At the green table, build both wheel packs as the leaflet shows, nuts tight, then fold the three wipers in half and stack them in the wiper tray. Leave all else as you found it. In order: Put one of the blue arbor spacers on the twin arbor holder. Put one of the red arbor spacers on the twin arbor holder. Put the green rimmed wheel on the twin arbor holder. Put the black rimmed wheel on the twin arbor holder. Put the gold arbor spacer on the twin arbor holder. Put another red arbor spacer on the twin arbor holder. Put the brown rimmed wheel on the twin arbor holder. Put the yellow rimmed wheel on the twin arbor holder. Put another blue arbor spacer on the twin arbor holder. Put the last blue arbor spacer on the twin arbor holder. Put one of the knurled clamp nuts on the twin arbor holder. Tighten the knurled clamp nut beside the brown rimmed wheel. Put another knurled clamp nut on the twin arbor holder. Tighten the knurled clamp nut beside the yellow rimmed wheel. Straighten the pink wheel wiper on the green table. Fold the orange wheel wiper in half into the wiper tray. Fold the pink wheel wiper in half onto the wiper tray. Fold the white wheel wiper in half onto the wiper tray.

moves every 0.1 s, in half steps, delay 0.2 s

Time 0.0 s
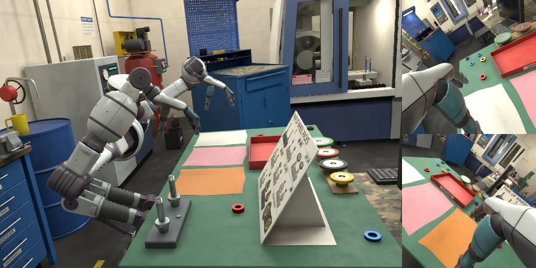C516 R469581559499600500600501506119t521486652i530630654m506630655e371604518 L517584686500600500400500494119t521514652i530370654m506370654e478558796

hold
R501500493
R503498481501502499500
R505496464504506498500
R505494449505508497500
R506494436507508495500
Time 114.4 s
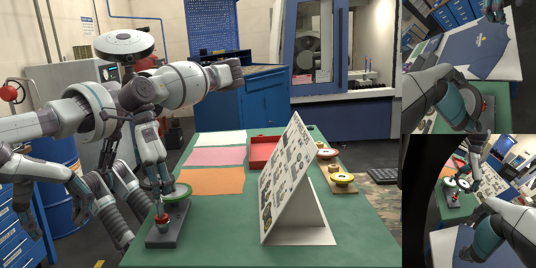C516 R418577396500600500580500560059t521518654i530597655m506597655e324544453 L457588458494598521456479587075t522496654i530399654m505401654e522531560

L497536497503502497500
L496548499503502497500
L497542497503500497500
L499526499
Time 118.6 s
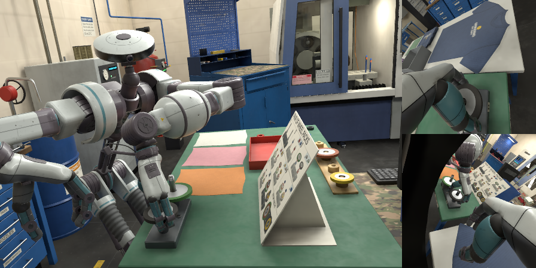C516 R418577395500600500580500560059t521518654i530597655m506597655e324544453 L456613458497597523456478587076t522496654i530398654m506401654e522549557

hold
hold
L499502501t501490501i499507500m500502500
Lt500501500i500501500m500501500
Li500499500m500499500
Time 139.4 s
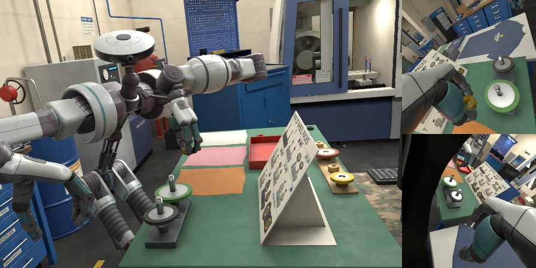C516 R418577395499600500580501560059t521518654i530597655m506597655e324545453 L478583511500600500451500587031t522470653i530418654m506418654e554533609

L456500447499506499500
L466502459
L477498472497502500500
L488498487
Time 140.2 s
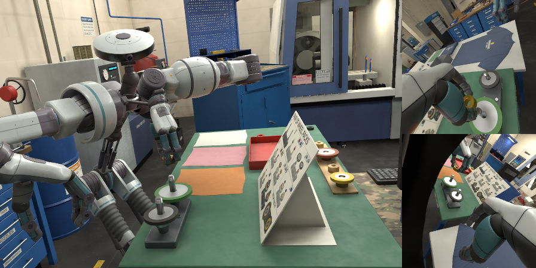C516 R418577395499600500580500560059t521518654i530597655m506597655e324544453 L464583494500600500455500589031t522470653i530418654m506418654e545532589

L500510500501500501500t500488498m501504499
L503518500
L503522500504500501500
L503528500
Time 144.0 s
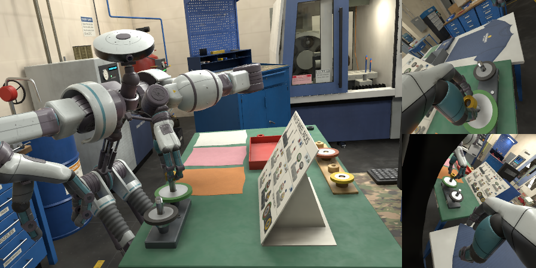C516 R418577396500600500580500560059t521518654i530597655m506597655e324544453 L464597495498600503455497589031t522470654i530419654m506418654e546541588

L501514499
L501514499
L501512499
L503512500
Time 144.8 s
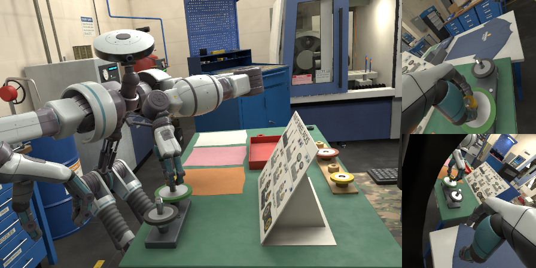C516 R418577396500600500580500560059t521518654i530597655m506597655e324544453 L464602495498600503455497589031t522470654i530419654m506418654e546544588

L501512499
L501514499
L501514499e501500501
L503512500
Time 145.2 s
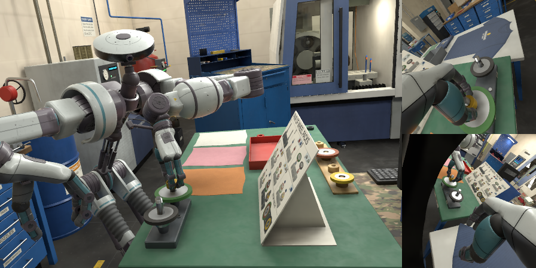C516 R418577396500600500580500560059t521518654i530597655m506597655e324544453 L464604495498600503455497589031t522470654i530419654m506418654e546545588

L501512499
L501514499
L501514499
L501512499
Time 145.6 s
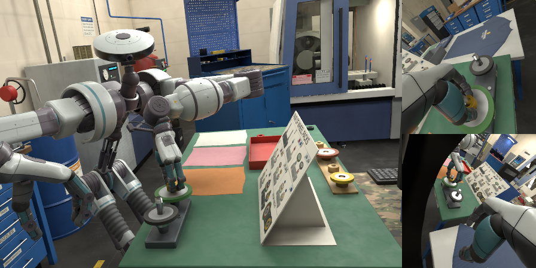C516 R418577396500600500580500560059t521518654i530597655m506597655e324544453 L464607495498600503455497589031t522470654i530419654m506418654e546546588

L501514501
L500500500
hold
hold
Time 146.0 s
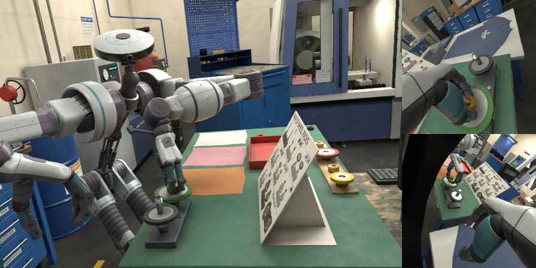C516 R418577396500600500580500560059t521518654i530597655m506597655e324544453 L464608495499600502455497589031t522470654i530419654m506418654e546547588

hold
hold
hold
Lt500493498i500503499m500502499
L501502501499502501500t500499500i500501500m500501500
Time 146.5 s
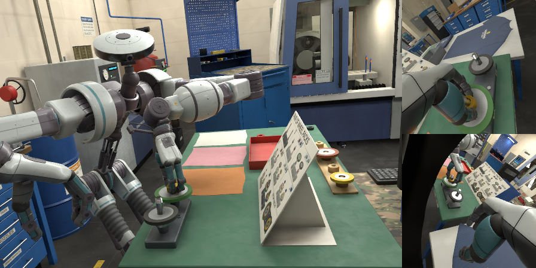C516 R418577396500600500580500560059t521518654i530597655m506597655e324544453 L464608495498600503455497589031t522470654i530419654m506418654e546547587

Lt500501500i500499500m500499500
hold
Lt500501500i500499500m500499500
Li500498500m500498500
Lt500504500i500495500m500495500
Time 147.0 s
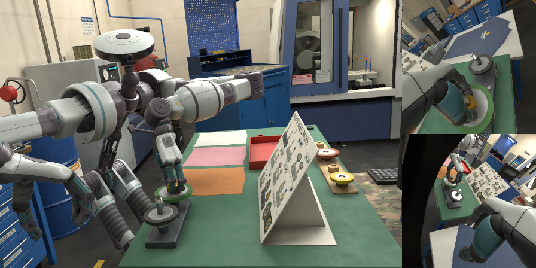C516 R418577396500600500580500560059t521518654i530597655m506597655e324544453 L464608495498600502456497590034t522472654i530418654m506417654e546547588

Lt500506499i500489500m500491500
Lt500508499i499484500m500490500
Li499483500m500489500
Li499487500m500491500
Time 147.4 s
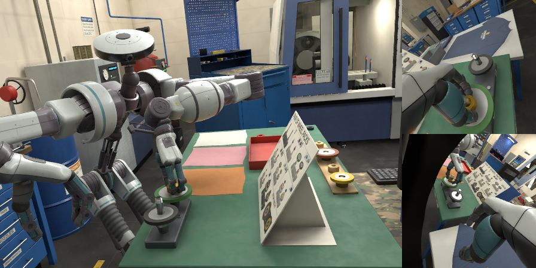C516 R418577396500600500580500560059t521518654i530597655m506597655e324544453 L464608495498600502456497590043t522476654i530413654m506412654e546548588

Lm500494500
Li500497500
Li500501500
Li501502501m499499501
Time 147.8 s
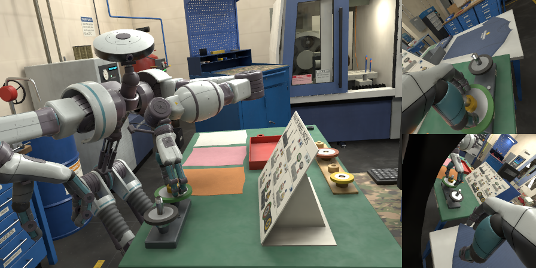C516 R418577396500600500580500560059t521518654i530597655m506597655e324544453 L464608495498600502456497590063t522481653i529396654m506400654e546547588

Li501504500m499500501
Li501505500
Li500505500m500501501
hold
Lm500502500
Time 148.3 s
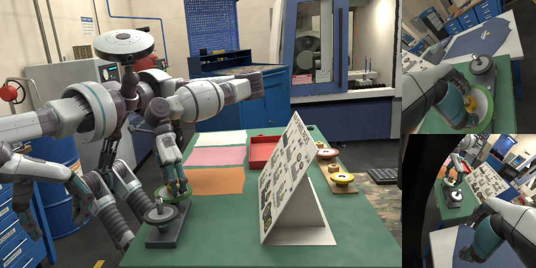C516 R418577396500600500580500560059t521518654i530597655m506597655e324544453 L464608495498600502456497590061t522482653i530399654m505400654e546547588

L500502500i500501500
L500494500m500502500
L500482500
L500462500
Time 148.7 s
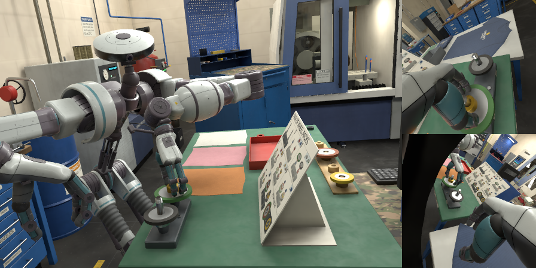C516 R418577396500600500580500560059t521518654i530597655m506597655e324544453 L464608495498600502456497590059t522482653i530402655m505401655e546547588

L500444500
L503434503e500454508
L508430509
L515436519500498500500
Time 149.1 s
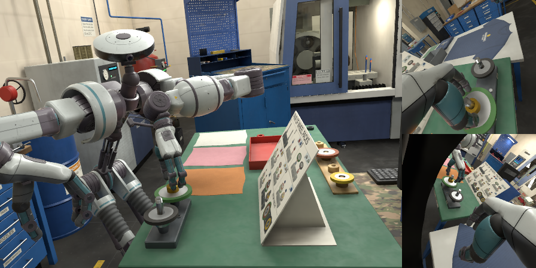C516 R418577395500600500580500560059t521518654i530597655m506597655e324544453 L464601495498600502456497590058t522482653i530403655m505403655e546544589

L525450533500496500500
L533468548501496499500
L540482560501494499500e528486562
L546492568500492500500e530492575
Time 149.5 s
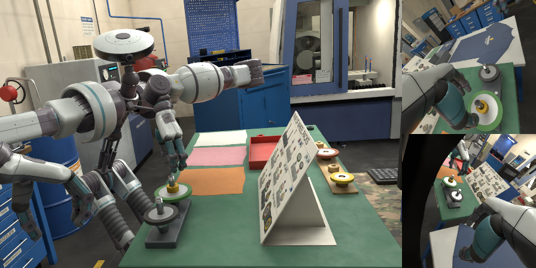C516 R418577395500600500580500560059t521518654i530597655m506597655e324544453 L467588499498600502455497589058t522482653i530403655m505403655e548536594

L549496571500492500500e530498583
L551498572500494500500e529504588
L551500572501494499500e527506591
L552500573501494499500e524506596
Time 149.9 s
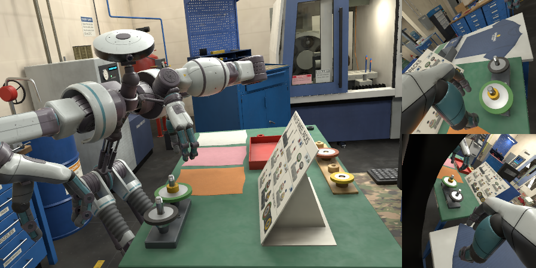C516 R418577395500600500580500560059t521518654i530597655m506597655e324544453 L476585512498600501450498587058t522482653i530403655m505403655e554534609

L551500572500492500500e518504597
L550500574500492500500
L550500574501492499500
L552500573501494499500
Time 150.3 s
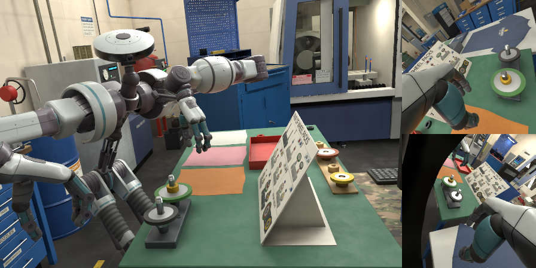C516 R418577395500600500580500560059t521518654i530597655m506597655e324544453 L487585528499600501446499584058t522482653i530403655m505403655e559536629

L551500572501494499500e502504609
L545500561500494500500
L526498534
L510500509503498500500
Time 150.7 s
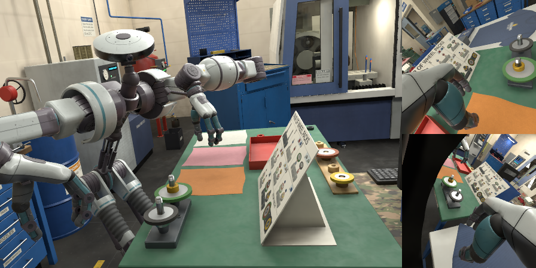C516 R418577395500600500580500560059t521518654i530597655m506597655e324544453 L497585543499600500442499582058t522482653i530403655m505403655e560538652

hold
hold
L499500499500500500500
hold
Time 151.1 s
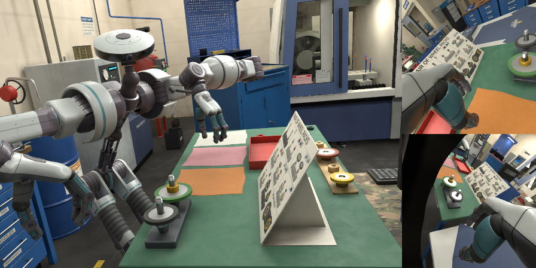C516 R418577396500600500580500560059t521518654i530597655m506597655e324544453 L501585548499600501441499581058t522482653i530403655m505403655e559539659

L506500505
L515500510500498500500
L529500518500496500500
L541502529500494500500
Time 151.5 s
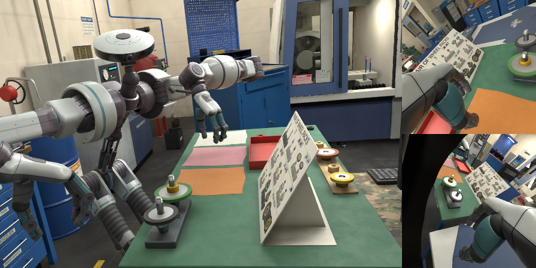C516 R418577396500600500580500560059t521518654i530597655m506597655e324544453 L501585548499600501441499581058t522482653i530403655m505403655e559539659

L553502539500494500500
L559504548500492500500e483512589
L561504552500492500500e477512595
L563504553500492500500e471510592
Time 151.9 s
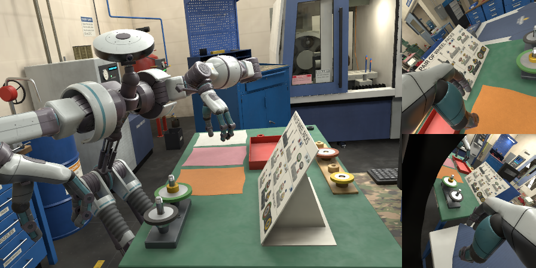C516 R418577395500600500580500560059t521518654i530597655m506597655e324544453 L509585553499600501438499578058t522482653i530403655m505403655e557541670

L561504554499490499500e467510591
L561506554499490499500
L558506555499492499500
L557508556501492499500
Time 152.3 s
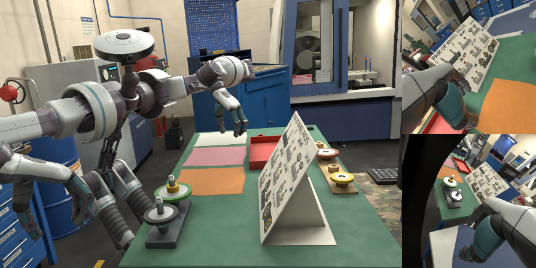C516 R418577396500600500580500560059t521518654i530597655m506597655e324544453 L522586564499600500433499574058t522482653i530403655m505403655e552544690

L553506558501490499500
L550508558500490500500
L546508562499490499500
L544510565500490500500
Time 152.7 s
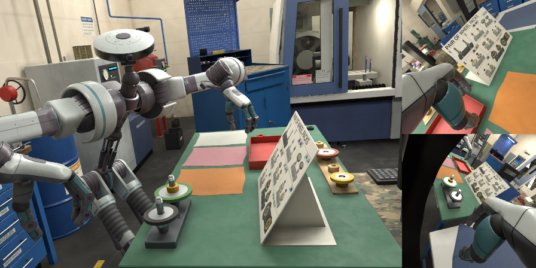C516 R418577396500600500580500560059t521518654i530597655m506597655e324544453 L533588576500600500429500570058t522482653i530403655m505403655e543547707

L541510568501488499500
L540512570501488499500
L535512572500488500500
L533512572500490500500
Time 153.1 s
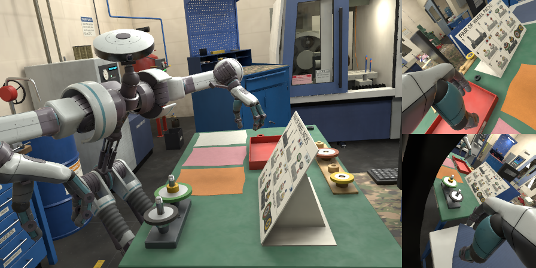C516 R418577396500600500580500560059t521518654i530597655m506597655e324544453 L543590590500600500423500564058t522482653i530403655m505403655e533550722

L531512573500490500500
L531514573501488499500
L534514573501488499500
L534512573500488500500e436506548
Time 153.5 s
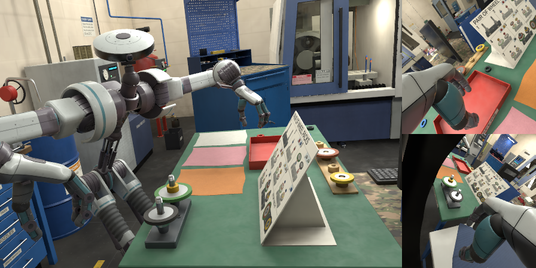C516 R418577396500600500580500560059t521518654i530597655m506597655e324544453 L550592605500600499419500558058t522482653i530403655m505403655e519551736

L533514575500490500500e436508545
L528516573500490500500e435510544
L528514573500488500500
L527518575500488500500
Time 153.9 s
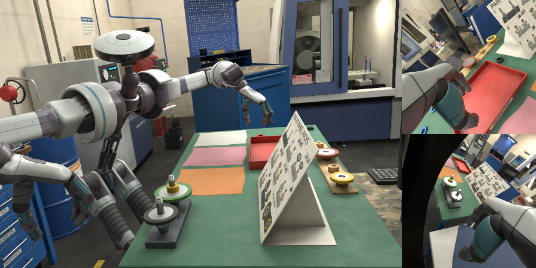C516 R418578395500600500580500560059t521518654i530597655m506597655e324544453 L556595620500600500414500551058t522482653i530403655m505403655e505552746

L524518575501490499500
L520520574501492499500
L520522574500494500500e435502528
L519524575500494500500e435506525
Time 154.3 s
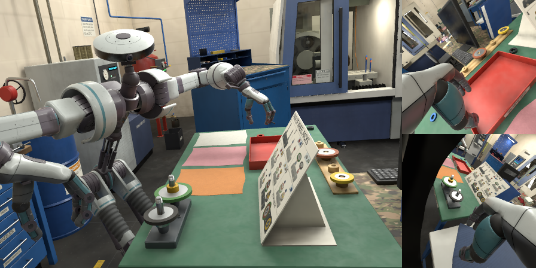C516 R418577396500600500580500560059t521518654i530597655m506597655e324544453 L562599636500600499410500545058t522482653i530403655m505403655e491552754

Re500498500 L516526576500494500500e436504524
L513526576500494500500e436500521
L513524576501494499500e442498518
L512530577503494500500e443500516
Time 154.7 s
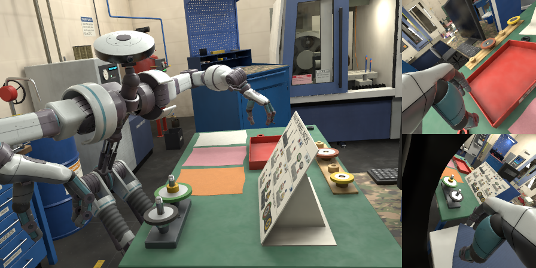C516 R418578396500600500580500560059t521518654i530597655m506597655e324545453 L565604651500600500409500541058t522482653i530403655m505403655e478553759

L514522571e448498513
L511526563500496500500e457500510
L510514549499496499500e468498506
L505514537500496500500e476496506
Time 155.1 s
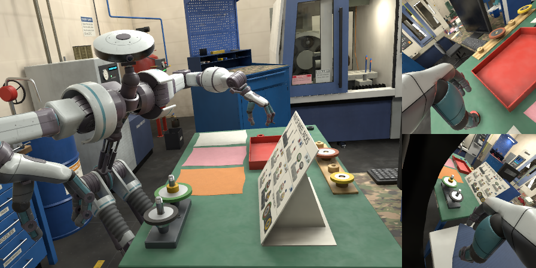C516 R418578396499600500580500560059t521518654i530597655m506597655e324545453 L568610667500600500407500537058t522482653i530403655m505403655e466553762

L503510521e487500502
L502504510
hold
hold
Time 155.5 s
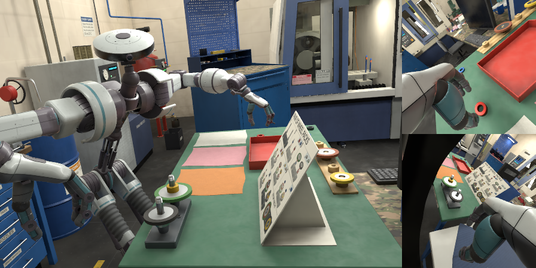C516 R418577396500600500580500560059t521518654i530597655m506597655e324544453 L569612675500600500406500535058t522482653i530403655m505403655e460552763

L499502499
L500506497
L498512496t500499500i500501500m500501499
L498520493t500498500i500502500m500502499
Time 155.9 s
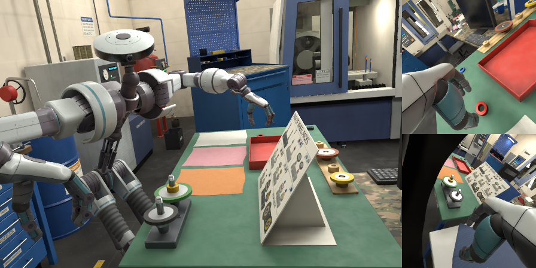C516 R418577395500600500580500560059t521518654i530597655m506597655e324544453 L569612675500600500406500535058t522482653i530403655m505403655e460552763

L497526492t500494500i500504500m500503500
L498534490t499498500i500501500m500501500
L497538492t500497500i500502500m500501500e511504497
L498536493t500501500i499500500e506510500
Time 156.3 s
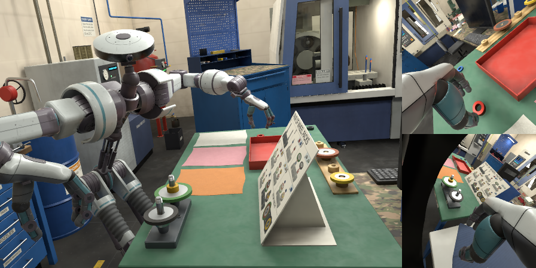C516 R418577395500600500580500560059t521518654i530597655m506597655e324544453 L569616674500600500406500535054t522479653i530405655m505405654e461552763

L500532497i499500500
L500526500i500499500
L500516500i501500500
hold
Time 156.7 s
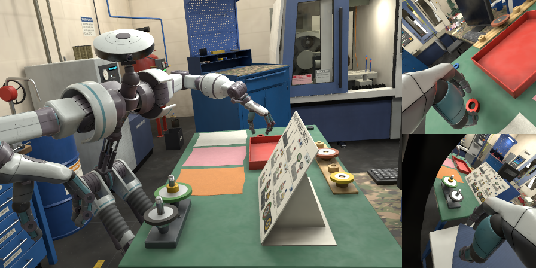C516 R418577396499600500580501560059t521518654i530597655m506597655e324544453 L569623673500600500406500535052t522478653i529406655m505405654e463553763

hold
L500500500
hold
L500502500
L500504500
L500508500
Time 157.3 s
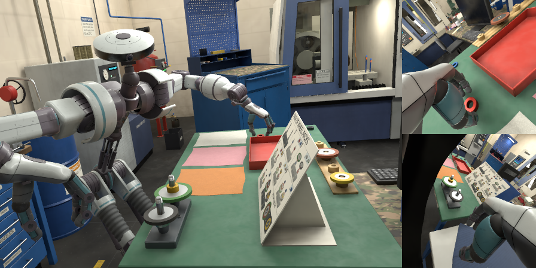C516 R418577396500600500580500560059t521518654i530597655m506597655e324544453 L569626673500600500406500535053t522478653i530406655m505405654e463553763

L500510500
L500510500
L500506500
L500506500
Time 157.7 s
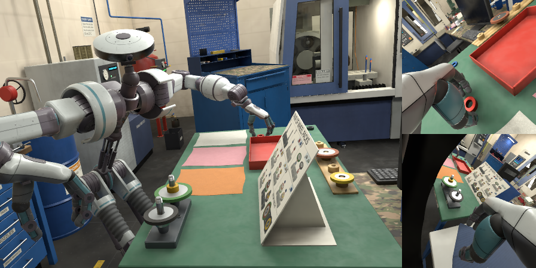C516 R418577395500600500580500560059t521518654i530597655m506597655e324544453 L569627673500600500406500535053t522478653i530406655m505405654e463553763

hold
L500504500
L500500500
hold
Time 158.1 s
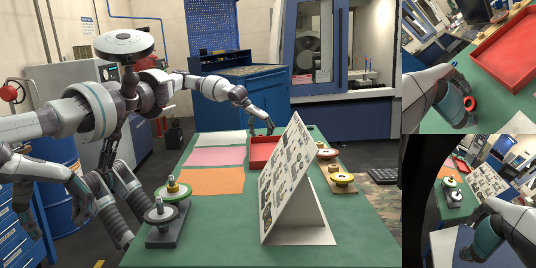C516 R418577395500600500580500560059t521518654i530597655m506597655e324544453 L569628673500600500406500535052t522479653i530406655m505405654e464553763

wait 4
Lt500497500i500503500m500503500
Lt500496500i500505500m500505500
Lt500496500
Lt500497500i500505500m500505500
Lt500497500i500505500m500504500
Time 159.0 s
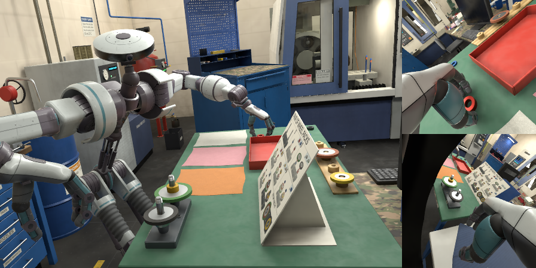C516 R418577395500600500580500560059t521518654i530597655m506597655e324544453 L569628673500600500406500535048t522476653i530408655m506408654e464553763

Lt500497500i500505500m500504500
Lt500497500i500505500m500504500
Lt500496500i500505500m500504500
Li500506500m500504500
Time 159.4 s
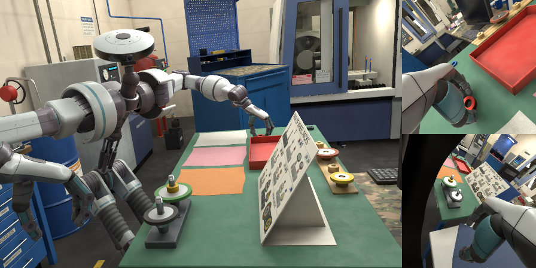C516 R418577395500600500580500560059t521518654i530597655m506597655e324544453 L569628673500600500406500535039t522473653i530414655m506414654e464553763

Lt499501500i500501499m500505500
Lt500497500i500503499m500501500
Lt500492498i500505498m500500499
Lt501486498i500507499m500501499
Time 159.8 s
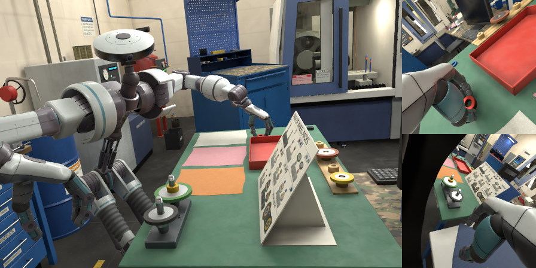C516 R418577395500600500580500560059t521518654i530597655m506597655e324544453 L569628673500600500406500535034t522472653i530417655m505418655e464553763

Lt501488498
L500500500t501492499i499505499
Lm501503499
hold
